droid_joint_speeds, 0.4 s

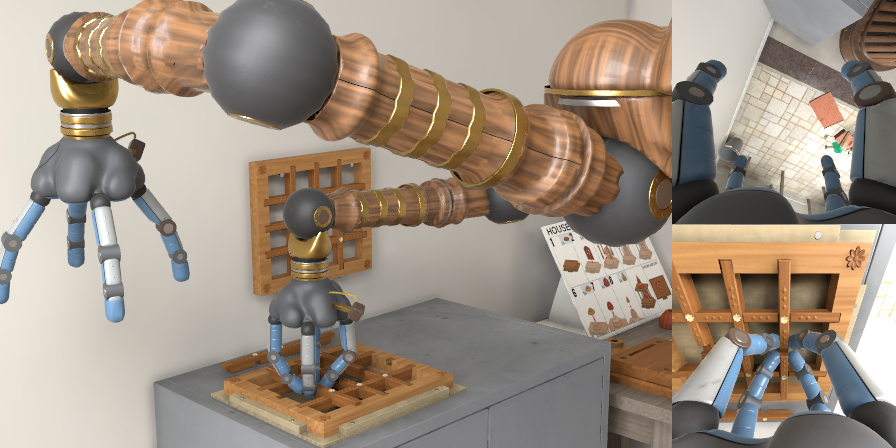R joints 12 74 -86 90 74 -93 40, 646 112 36, 0 1 -100, 80 60 0, 20, tips 0 -20 178, 19 1 178, 1 19 178, -19 -1 178. L joints 79 109 -87 99 109 -85 86, 627 535 305, 7 -2 -100, -42 -91 -1, 195, tips 0 110 179, 110 0 179, 0 -110 179, -110 0 179. Torso joints 352. Base. Camera -326 1216 600, 62 -75 -20, -77 -63 -2

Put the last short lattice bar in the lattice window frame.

[-0.02, 0.00, -0.01, -0.01, -0.02, 0.00, 0.01, 0.98, 0.000, 0.000, 0.000, 0.000, 0.000, 0.000, 0.000, 0.000, 0.000, 0.000, 0.000, 0.000, 0.00, 0.00, 0.00, 0.00, 0.00, 0.00, 0.00, 0.00, 0.000, 0.000, 0.000, 0.000, 0.000, 0.000, 0.000, 0.000, 0.000, 0.000, 0.000, 0.000, 0.000, 0.000, 0.000, 0.000]
